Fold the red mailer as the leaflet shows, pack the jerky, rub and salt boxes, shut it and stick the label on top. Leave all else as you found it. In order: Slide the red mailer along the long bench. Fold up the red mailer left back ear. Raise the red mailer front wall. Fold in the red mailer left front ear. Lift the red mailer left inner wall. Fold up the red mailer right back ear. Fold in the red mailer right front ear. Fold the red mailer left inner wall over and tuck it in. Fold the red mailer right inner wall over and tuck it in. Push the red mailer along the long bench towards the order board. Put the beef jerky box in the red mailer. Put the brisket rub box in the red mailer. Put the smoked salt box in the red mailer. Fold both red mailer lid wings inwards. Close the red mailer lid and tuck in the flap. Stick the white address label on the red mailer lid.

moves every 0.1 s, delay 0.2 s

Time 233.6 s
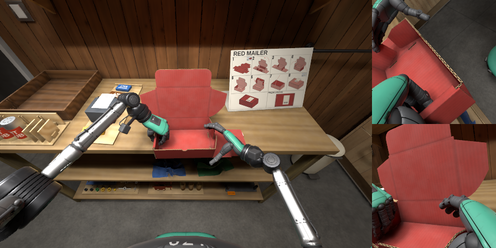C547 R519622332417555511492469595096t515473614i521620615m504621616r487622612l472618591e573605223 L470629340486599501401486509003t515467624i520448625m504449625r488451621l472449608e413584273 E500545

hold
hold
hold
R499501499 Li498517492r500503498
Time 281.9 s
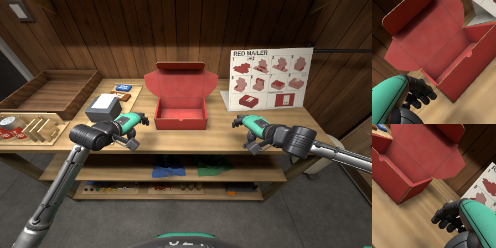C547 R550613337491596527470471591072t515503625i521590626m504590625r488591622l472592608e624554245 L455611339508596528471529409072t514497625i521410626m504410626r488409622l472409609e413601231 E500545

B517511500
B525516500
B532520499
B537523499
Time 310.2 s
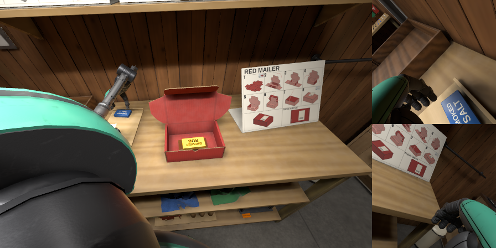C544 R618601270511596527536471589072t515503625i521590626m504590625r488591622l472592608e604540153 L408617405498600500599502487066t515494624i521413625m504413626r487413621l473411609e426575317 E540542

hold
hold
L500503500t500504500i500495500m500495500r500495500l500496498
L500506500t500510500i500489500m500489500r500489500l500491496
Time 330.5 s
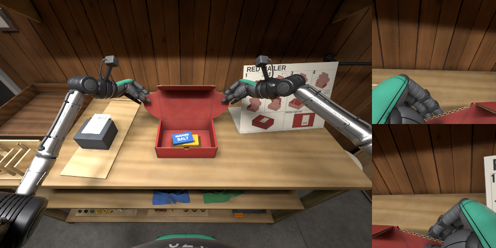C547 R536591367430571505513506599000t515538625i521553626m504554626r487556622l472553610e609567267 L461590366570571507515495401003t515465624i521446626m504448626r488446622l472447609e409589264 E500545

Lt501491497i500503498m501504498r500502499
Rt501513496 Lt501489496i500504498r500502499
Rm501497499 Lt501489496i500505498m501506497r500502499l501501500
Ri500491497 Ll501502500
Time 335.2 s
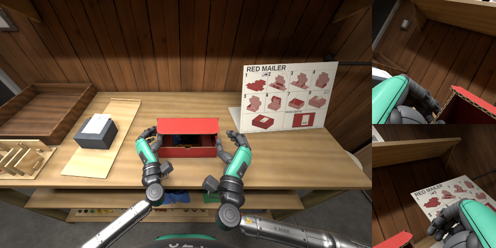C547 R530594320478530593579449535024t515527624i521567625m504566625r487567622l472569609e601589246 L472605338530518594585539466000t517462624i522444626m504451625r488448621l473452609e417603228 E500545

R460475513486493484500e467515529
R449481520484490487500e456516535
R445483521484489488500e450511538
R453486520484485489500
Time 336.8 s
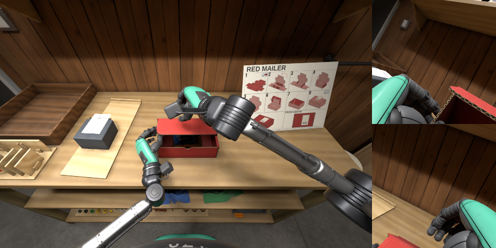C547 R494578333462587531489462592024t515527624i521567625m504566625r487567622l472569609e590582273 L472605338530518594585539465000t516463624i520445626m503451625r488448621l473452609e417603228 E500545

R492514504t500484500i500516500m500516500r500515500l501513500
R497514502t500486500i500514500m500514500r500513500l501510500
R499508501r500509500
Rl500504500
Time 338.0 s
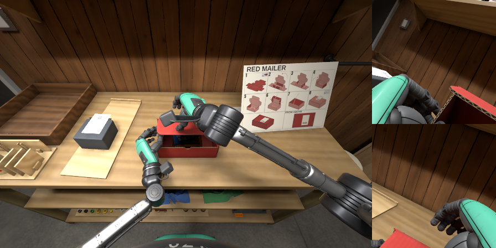C547 R491584334462587531489462592062t515508624i521586625m504585625r487586622l473589609e588585272 L472605337530518594585539465002t517464624i521443626m503450625r488448621l473452609e417603228 E500545

Lt499506500i500495499m500493500r500493500l500494500
Lt499509500i500490499m500487500r500491500l499486500
Lt500507500i500492499m500487500r500490501l499485500
Rt499500500 Lt500503500i500496500l500489500
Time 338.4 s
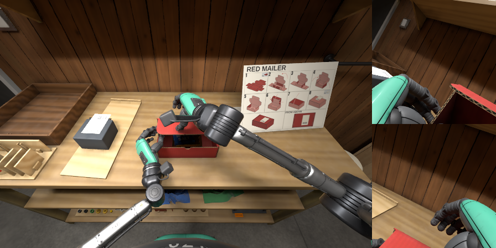C547 R491584334462587531489462592062t515508624i521586625m504585625r487586622l473588609e588584272 L472605337530518593585539465011t515468624i521439626m503445625r488442621l473446609e417603227 E500545

Ll500494500
Lr500498500
L500499498
L500497489
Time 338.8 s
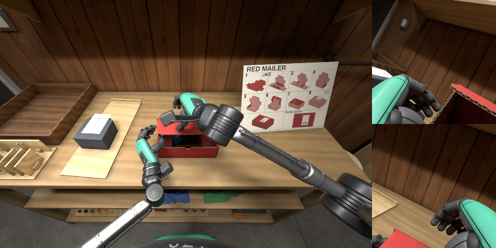C547 R491584334462587531489462592062t515508624i521586625m504585625r487586622l473588609e588584272 L472605337530518593585539465024t515473624i521433625m503434625r488434622l473432609e417603228 E500545

L500496479
L500495474
L498494475499501501500
L493491487492506508500
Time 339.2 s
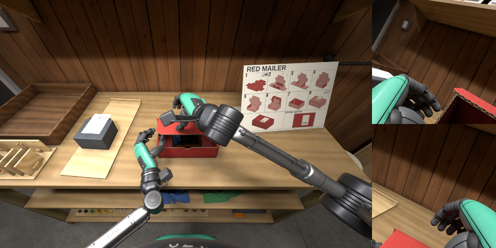C547 R491584334462587531489462592062t515508624i521586625m504585625r487586622l473588609e588584272 L472604331530519593585539465024t515473624i521434625m503434625r488433622l472432609e416602224 E500545

L489488499484511516500
L487487505480513520500m501500501e462477507
L487487507480514520500e461474517
L489488513482516520500e462471527
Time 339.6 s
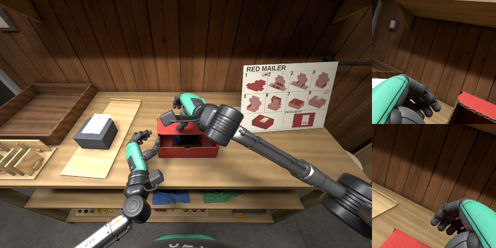C547 R491584335462587531489462592062t515508624i521586625m504585625r487586622l473588609e588585272 L469601327536539585574544449024t515473624i521434625m503433625r488433622l472432609e406597220 E500545

L491490519482518520500
L492493526483520519500
Rt500499500 L493495531484522518500
L493495535485522517500
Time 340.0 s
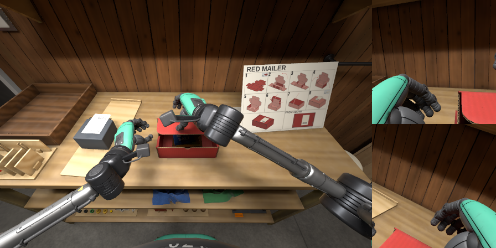C547 R491584335462587532489462592062t515509624i521586625m504585625r487586622l473588609e588585272 L465598332538571560543544421024t515473624i521434625m504434626r488433622l472431609e390584231 E500545

L493495536485522517500
L494495535485522517500
L496496535485522517500
L502501532487524515500
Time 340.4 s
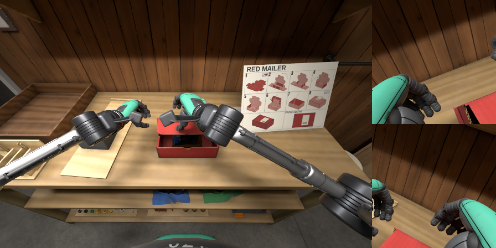C547 R491584334462587532489462592062t515508624i521586625m504585625r487586622l473588609e588585272 L462597346531591529502530405024t515473624i521434625m504434626r488433622l472431609e384571249 E500545

Rt501499500 L511506529489526513500
L520514524492528511500
L527520520494530509500
L530522518495530507500
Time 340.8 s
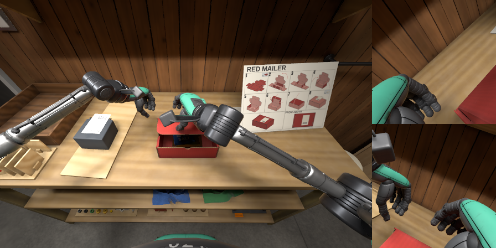C547 R491584334462587532489462592062t515508624i521586625m504585625r487586622l473588609e588585272 L464599358515599502461508408024t515473624i521434625m504434626r488433622l472431609e391566268 E500545

L529521516495528507500
L518513510497518504500
hold
Rt499500500
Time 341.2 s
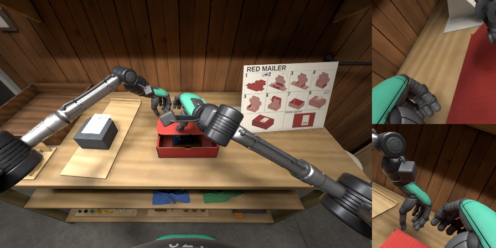C547 R491584334462587531489462592062t516508624i521586625m504585625r487586622l473588609e588585271 L476608365503599489426495432024t515473624i521434625m504434626r488433622l472431609e407566284 E500545

hold
hold
hold
L501500500
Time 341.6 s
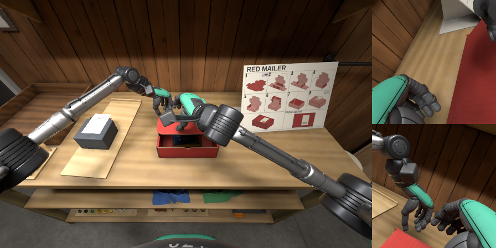C547 R491584335462587531489462592062t515508624i521586625m504585625r487586622l473588609e588585272 L476608365503599490425495434024t515473624i521434625m504434626r488433622l472431609e410566286 E500545

L501500500
Rt499500500
hold
L500500500
hold
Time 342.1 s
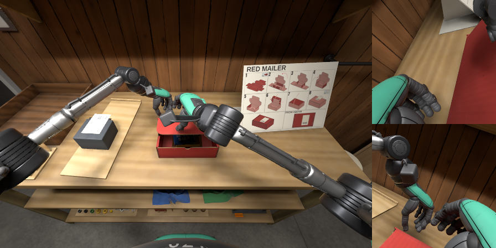C547 R491584334462587531489462592062t515508624i521586625m504585625r487586622l473588609e588585272 L476608365503599490425495434024t515473624i521434625m504434626r488433622l472431609e410566285 E500545

L501501500500501501500t500506500i500495500m500495500r500495500l500494500
L501502499t500511500i500489500m500489500r500489500l500488500
L501502499t500516500i500484500m500484500r500488500l500484500
L501502499500501500500t500518500i500482500m500483500r500486500l501486500
L501506497t500518500i500482500m500482500r500483500l501487498
L500513493t500518500i500485500m500482499r500482500l500488496
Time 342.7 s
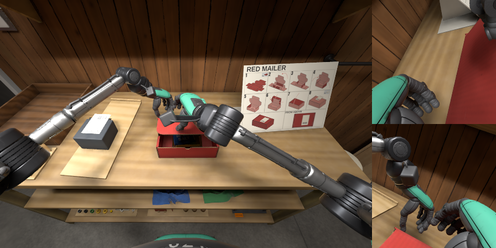C547 R491584334462587531489462592062t515508624i521586625m504585625r487586622l473588609e588585272 L476609365502599490425495434044t515482624i521424625m504423626r488423622l472420610e410566286 E500545

L499516490t500518499i500487500m500482500r500480500l500487494
R500500500 L500516490t500513498i500491499m500487499
L500514492i500492499m500493500r500492499
L500511493r500497499l499494497
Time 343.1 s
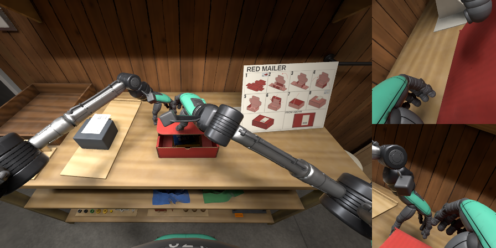C547 R491584334462587531489462592062t515508624i521586625m504585625r487586622l473588609e588585272 L477614362502599490424495435089t515505624i521402626m504401626r487402622l473406607e409568284 E500545

R500505501499501500500 L500507495t500501500l498494497
R499514501498502500500t500501500 Lr500499500l499495497
R499520503497501500500 L500501499
R499522505497500500500
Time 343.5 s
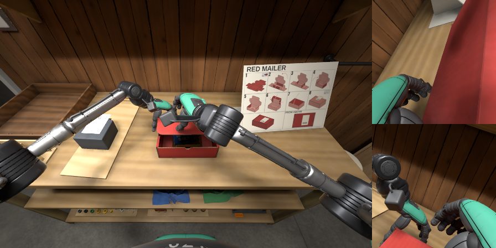C547 R491585335462587531490463592062t515508624i521586625m504585625r487586622l473588609e588585271 L477619360502599490424495435096t515512623i521395624m504394625r487394621l473398604e408571281 E500545

R500522508497500500500t500499500
R500521510497500500500
R500520512495500499500e498499503
R499519513493500499500e496498507
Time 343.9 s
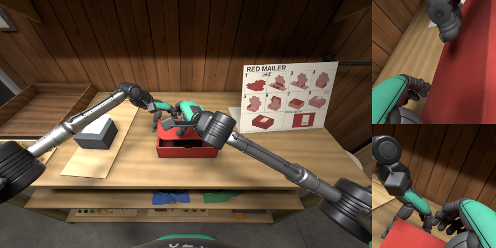C547 R491594337462589527491467594062t515509624i521586625m504585625r487586622l473588609e587587270 L477619359502599490424495435096t515512623i521395624m504394625r487393621l473399604e408571281 E500545

R500514511495501500500e496499505 L500500501
R500507506498501500500t499504500
R500502502500500500500
R500500501t499505500 Li501501500
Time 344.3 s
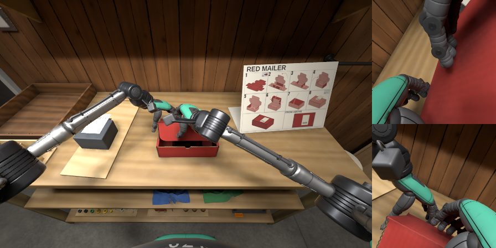C547 R491602341463591519490476597065t516505624i521586625m504585625r487586622l473588609e586586271 L477619359502599490424495435096t515512623i520394624m504394625r487393621l473399604e408571281 E500545

R500500501t499506500
R500504500500500500500
R500511497498500500500t498506500
R500516494497500500500t498506500
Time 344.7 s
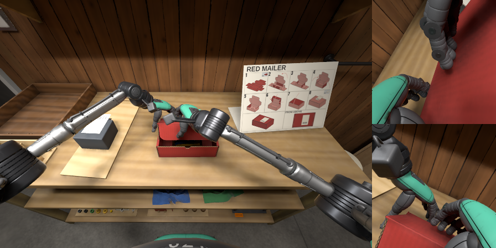C547 R491602341463591519490476597064t516506624i521586625m504585625r487586622l473588609e586586272 L477619359502599490424495435096t515512623i521394624m504394625r487393621l473399604e408571282 E500545

R500518491 Li501501500
R500519488t499507500m499498500 Li501502501
R500517486498500500500m499497500r500497500 Li501504502
R500517487496499500500m499495500 Li501506502
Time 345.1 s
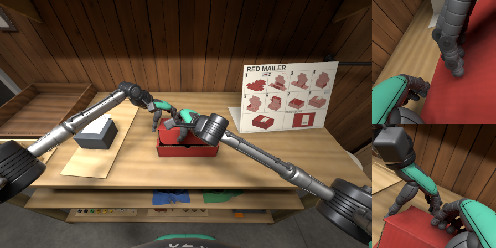C547 R491607339463591517490478597065t515507624i521586625m505588625r488588621l473588609e586588269 L477619359502599490424495435096t515512623i521395624m504394625r487393621l473399604e408571282 E500545

R500518491495500499500m499494500r500494500
R500515495495500499500r500493500 Li500505501
R499508497497500500500t500500501m500497500
Rm500499500r500493500 Li500504501
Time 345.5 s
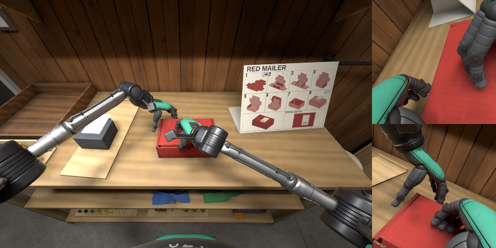C547 R491614334464592514490481598058t514512624i521586625m504586625r488589621l473588609e587589266 L477619359502599490424495435096t515512623i521399625m504394625r487393621l473399604e408571281 E500545

Rt500499500m500501500 Li500505501
Rr499493500
R505494497t501499500i500494500m500495500l500494500 L499494503i500505502
R515475495t501498500i500489500m500491500r499488501l500488500e516488502 L499482510i500504501
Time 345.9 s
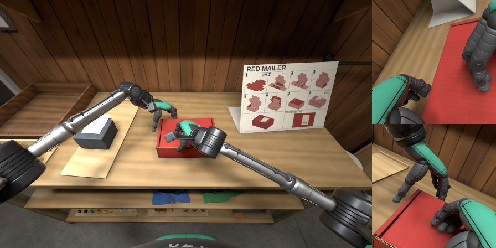C547 R491615334464593512490483598059t514511625i521586625m504583625r488588621l473588609e587590266 L477619359502599490424495435096t515512623i521401626m504394625r487393621l473399604e408571281 E500545

R527461496t501502500i500499500m501500500r500495500l500495500 L500473515501499500500i500499500
R538460497t500509500i500499500m500501500r500496500l500498500 L500471516i500493498
R533471498t500504500i500496500m500496500r500497500l500497500 L501479512i500488497
R516485499t500504500i500495500m500495500r500496500l500496500 L501490506
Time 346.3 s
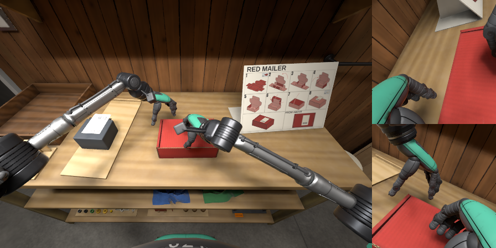C547 R500605332464593512490484598054t515511625i521580625m504579625r487578621l473579609e593585266 L477611364502600490425495434096t515512623i521406628m504394626r487393621l473399604e410568284 E500545

Rt500504500i500495500m500495500
Ri500497500m500497500 Li500497499
Rt500501500i500499500m500499500
Rt500505499i500496499m500497499
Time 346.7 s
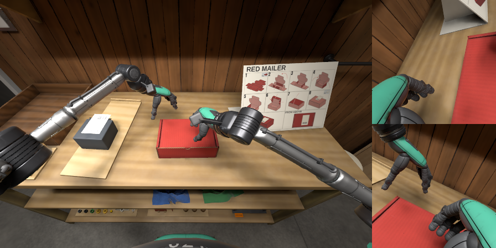C547 R506599332464593511490484598043t515517625i521575625m504575625r487574621l473576609e600581264 L477607367502600490425495434096t515512623i521396625m504394626r487393621l473398604e411566286 E500545

Rt500502500i500499500m500499500
L500499499
Rm500501500
Ri500501500
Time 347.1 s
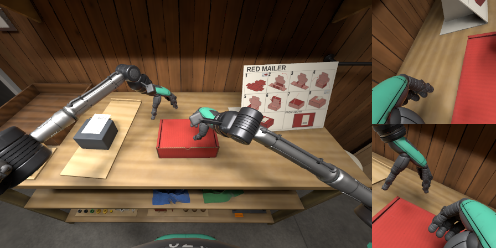C547 R506599332464593511490484598036t515521624i521572625m504573625r487574621l473576609e600581264 L477607366502600491425495434096t515512623i521394624m504394626r487393621l473398604e411566286 E500545

hold
hold
R507500504502486497500 L481499501497494503500t500497501i500503501m500503500r500503500l499503502
R514499507504473494500 L461498503494488505500t500492501i500508501m500508499r500509500l499508504e485490496
R517498509505469493500 L453497504494485505500t500489501i500511501m500511500r500512500l500511505
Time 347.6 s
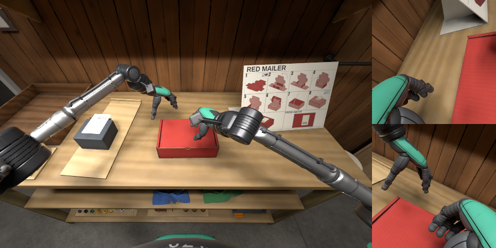C547 R506599332464593511490484598038t515520625i521573625m504573625r487574621l473576609e600581264 L477607366502600491425495434096t515512623i521394624m504394626r487393621l473398604e411566286 E500545

R517498509505468493500 L454497503493485506500t500488500i500513500m500512500r500512500l500510504
R517497509505468493500 L454497503493486506500t500488500i500511500m500513500r500512500l500511502
R518497509505469494500 L454497504493486506500t500488500i500512500m500512500r500512500l500512501
R518497509506469494500 L453497504492485506500t500486500i500512500m500512500r500512500l500510500
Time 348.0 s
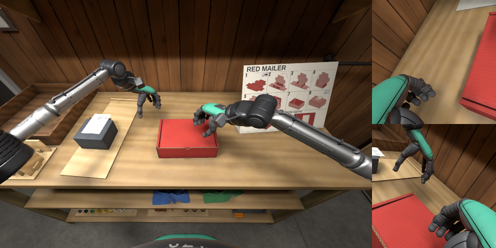C547 R513599335471596503447482583038t515521625i521573625m504573625r487574621l473576609e609570265 L458606367497598481441483422081t515501624i521406625m504405625r487405621l472409609e405562284 E500545

R516497508506468494500 L454497504492485506500t500488500i500512500m500512500r500512500l500509499
R516497508505468493500 L454497504492486506500t500489500i500512500m500512500r500512500l500504500
R516497508505469493500 L454498504491486505500t500490500i500505500m500511500r500510500l500504500
R516498508505469493500 L454498505491486505500t500498500i500505500m500505500r500505500l500503500
